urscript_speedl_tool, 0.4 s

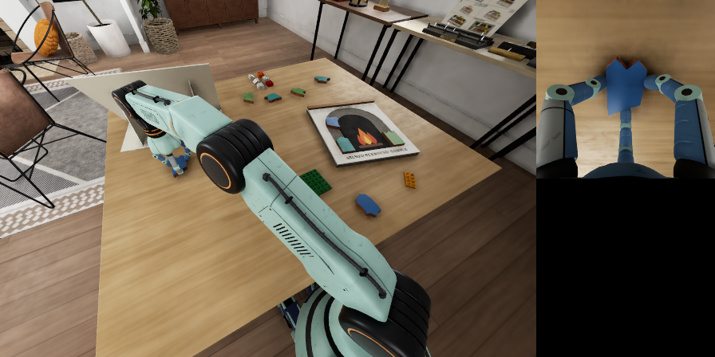R -329 503 426, 1 100 1, 100 -1 -6, 56, tips 0 -36 147, 31 18 147, -31 18 147. Base. Head -26 54. Camera 522, 0 81 58, 100 0 0

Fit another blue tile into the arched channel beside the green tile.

speedl(in_tool([0.000, 0.001, -0.016, 0.01, 0.00, -0.01]), a=5)
rq_move(185)
set_thumb([0.000, 0.016, -0.006])
set_index([-0.019, -0.011, -0.008])
set_middle([0.019, -0.011, -0.008])
set_base([0.000, 0.000, 0.000])
set_head([0.00, 0.00])
